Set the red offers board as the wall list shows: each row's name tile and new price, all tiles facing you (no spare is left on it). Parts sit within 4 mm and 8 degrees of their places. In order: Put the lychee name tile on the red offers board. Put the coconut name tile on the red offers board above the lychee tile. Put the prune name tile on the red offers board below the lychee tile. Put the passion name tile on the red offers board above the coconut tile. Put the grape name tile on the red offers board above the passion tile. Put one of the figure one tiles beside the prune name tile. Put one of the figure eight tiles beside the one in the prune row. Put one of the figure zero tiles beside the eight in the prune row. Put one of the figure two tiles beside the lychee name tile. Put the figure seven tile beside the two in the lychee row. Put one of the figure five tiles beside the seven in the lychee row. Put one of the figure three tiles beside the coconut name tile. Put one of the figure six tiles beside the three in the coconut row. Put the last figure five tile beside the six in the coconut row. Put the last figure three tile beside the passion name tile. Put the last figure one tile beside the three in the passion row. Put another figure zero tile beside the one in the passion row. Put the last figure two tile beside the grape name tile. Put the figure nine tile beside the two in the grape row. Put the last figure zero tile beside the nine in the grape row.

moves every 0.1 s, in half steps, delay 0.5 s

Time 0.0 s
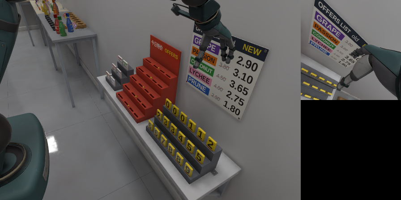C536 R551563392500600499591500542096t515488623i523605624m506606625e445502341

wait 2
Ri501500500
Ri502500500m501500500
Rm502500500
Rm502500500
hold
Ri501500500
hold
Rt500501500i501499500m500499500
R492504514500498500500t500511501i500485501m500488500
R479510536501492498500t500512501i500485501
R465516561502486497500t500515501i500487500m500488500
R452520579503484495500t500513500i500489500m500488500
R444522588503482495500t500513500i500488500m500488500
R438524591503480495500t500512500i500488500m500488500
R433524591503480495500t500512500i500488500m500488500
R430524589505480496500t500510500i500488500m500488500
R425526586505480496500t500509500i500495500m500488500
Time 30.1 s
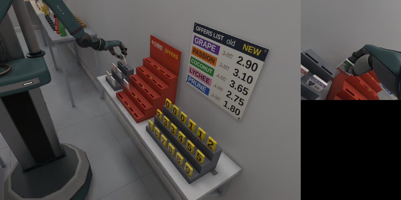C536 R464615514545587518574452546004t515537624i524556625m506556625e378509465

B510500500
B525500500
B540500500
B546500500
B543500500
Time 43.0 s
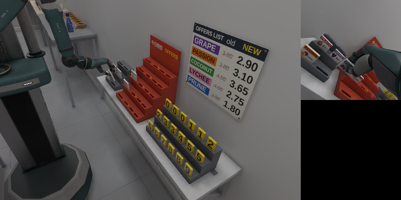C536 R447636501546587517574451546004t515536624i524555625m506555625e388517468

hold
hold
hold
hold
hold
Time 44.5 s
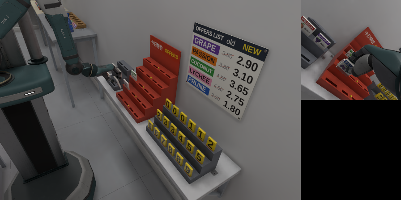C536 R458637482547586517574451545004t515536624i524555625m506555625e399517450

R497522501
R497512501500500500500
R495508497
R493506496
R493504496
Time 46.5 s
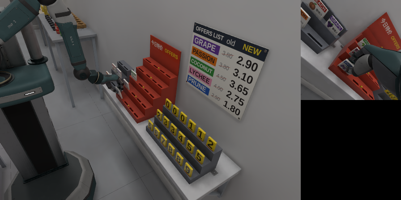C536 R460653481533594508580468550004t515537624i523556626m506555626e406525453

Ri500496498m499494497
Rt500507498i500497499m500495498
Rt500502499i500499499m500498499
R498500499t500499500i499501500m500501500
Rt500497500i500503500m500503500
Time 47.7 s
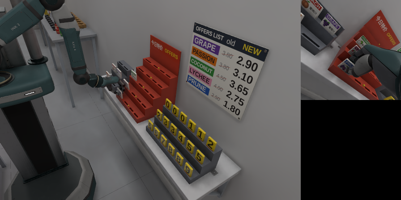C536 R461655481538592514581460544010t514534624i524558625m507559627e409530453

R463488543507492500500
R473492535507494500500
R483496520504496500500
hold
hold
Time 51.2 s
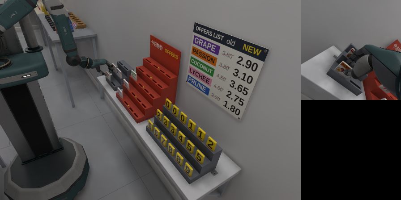C536 R436652530536591522578458546021t515529624i524565625m507565625e384529494

Rt500504501i500495500m500495500
hold
Rt500504500i500495500m500494500
Rt500506500i500494500m500494500
Ri500495500m500494500
Rt500505500i500494500m500494500
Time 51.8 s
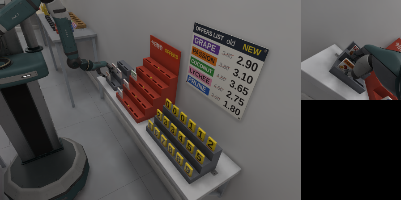C536 R436654530536590522578457546021t515529624i524565625m507565625e386532495

Rt500501499i500497499m500498499
Rt501506498m500498498
Rt501510496i499497498m499497497
Rt501513496i499496499m499495498
R500492500
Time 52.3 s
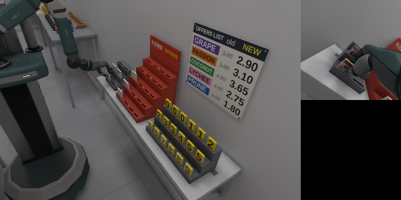C536 R436654530536590522578457546007t515535625i524557626m507557626e386532495

R498480499t501510497i499495498
R495468497m500495497
R491464495
R490454494499498497500
R491438495498498496500
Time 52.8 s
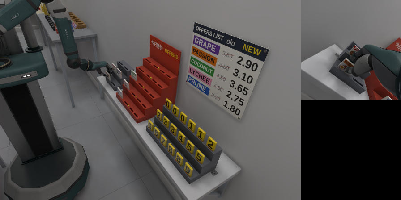C536 R436654530536591522578458546005t515536624i524556626m506556625e386532495

R503422495498498496500
R525412493499502495500
R547412495498502492500
R562416497497504494500
R568424498497504494500
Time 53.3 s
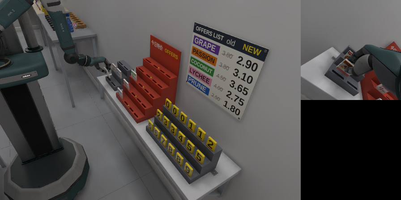C536 R435645529537590522577457547004t515536624i524555625m506555625e381524492

R569432501497504494500
R561448503499502495500
R549470503499502495500
R531486502
hold
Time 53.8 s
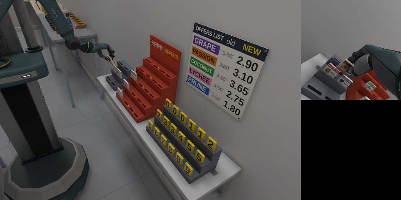C536 R445623528542589519575454547004t515536624i524555625m506555625e370510484

hold
hold
R500500500t501511497m500497499
B501500500
B508500500
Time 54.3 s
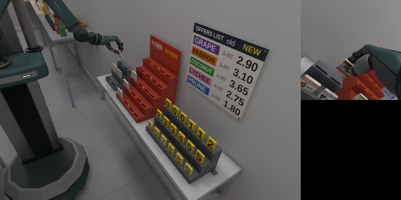C536 R457613529546587517574452546004t515536624i524555625m506555625e369509481

B522500500
B538500500
B550500501
B557500501
B559500501
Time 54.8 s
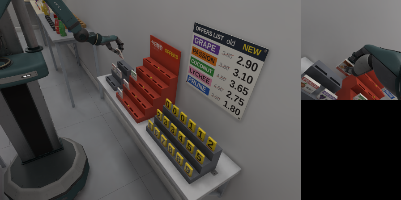C536 R457613529546587517574452546004t515536624i524555625m507555625e369509481

B555500500
B547500500
B534500500
B518500500
hold
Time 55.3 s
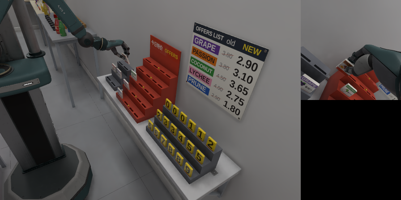C536 R469613509546587517574452546004t515536624i524555625m507555625e379509463

hold
hold
hold
hold
hold
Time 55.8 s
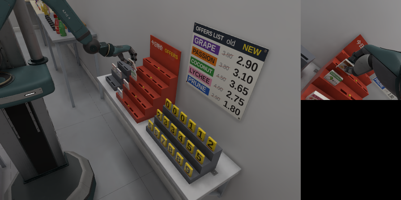C536 R479614493546587517574451546004t515536624i524555625m507555625e390509445

hold
hold
R510486503
R521474508501500498500
R539472516502500497500
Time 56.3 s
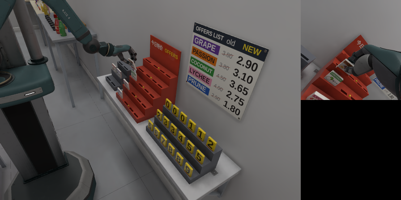C536 R478614493546587517574451546004t515536624i524555625m507555625e390509445

R551484523503500495500
R542516520503500495500
R523542511
R507540504502500497500
R500524500
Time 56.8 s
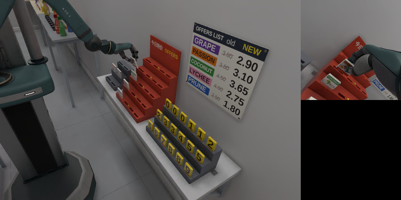C536 R481610495547587517574451546004t515536624i524555625m507555625e390508445

R497514498
R495508497
R493506496
R491504495
R491504495
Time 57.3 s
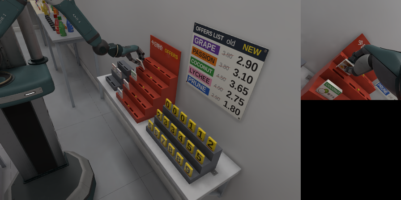C536 R489616498550585519572447545004t515536624i524555625m507555625e397515448

R493502496501500503500
R497500501498500508500
R501498505492500514500
R504496509490498517500
R506498510489498519500
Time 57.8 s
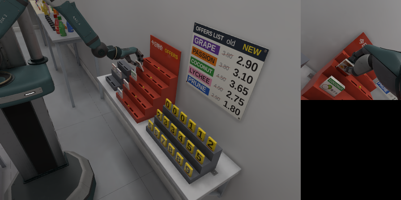C536 R488618497550584519572447545004t515536624i524555625m507555625e397515449

R508500509488498521500
R512504507490500522500t501512496i499497499
R511506504496502514500
R509508501505506503500
R508510498513506494500
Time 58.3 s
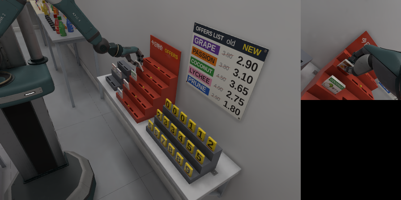C536 R487618498541590515577457548004t515536624i524555625m507555625e396514448

R506512497514506487500
R504510498510504490500
hold
hold
Rt502510497i499495499m499494498
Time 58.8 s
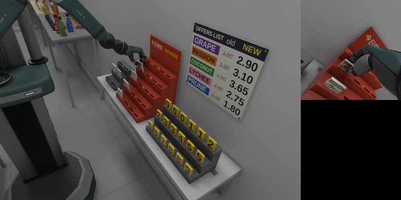C536 R490620499531594511582467547004t515537624i523556625m507556625e397515449

Rt502507498i500496499m499495498
Rt501502499i500499499m500498499
R498500499t500499500i500501500m500501500
Rt500497500i500504500m500503500
R498498499t500495500i500505500m500505500
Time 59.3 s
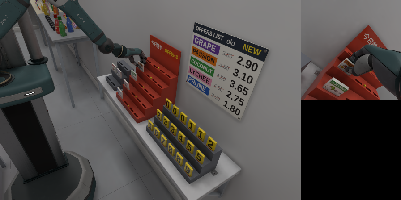C536 R490621499536592516581460543004t515537624i524556625m507557626e399517449

R498484499t500492500i500507500m500508499
R498468499t500495500i500505500m500505499
R496456500
R489456498
R459480495501498498500
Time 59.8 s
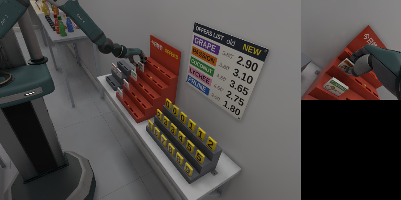C536 R490621499536592516581460543009t515535624i524559625m507559626e399517449

R427512490503496499500
R412544488503496499500
R414564492503496499500
R421572496503494499500
R431570499
